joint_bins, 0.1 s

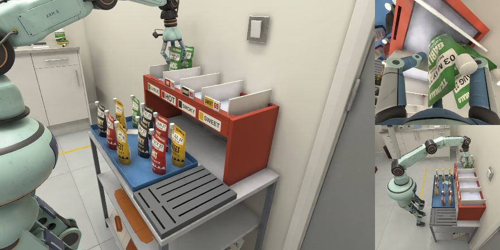R joints -18 57 36 -6 76 19, 677 206 354, 11 -3 -99, 99 0 11, 52, tips 0 -34 147, 29 17 146, -30 18 146. Torso joints 306. Base. Camera 57 -773 571, 52 73 -44, 82 -58 2

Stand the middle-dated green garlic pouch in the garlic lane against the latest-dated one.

128 132 115 128 137 127 92 128 128 128 128 128 128 128 128 128 128 128 128 128
